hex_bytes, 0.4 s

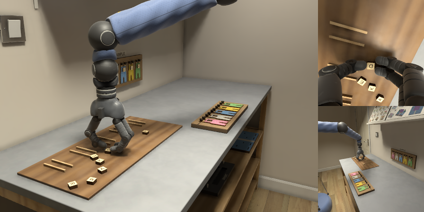R -159 401 863, 1 100 0, 96 -1 -28, 20, tips 0 -22 159, 15 20 160, -15 21 160. Base. Camera 418, 0 28 96, 100 -1 0

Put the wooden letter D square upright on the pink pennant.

8007FC80B800800800EF18008167F68007E47F38007E27F7800800800
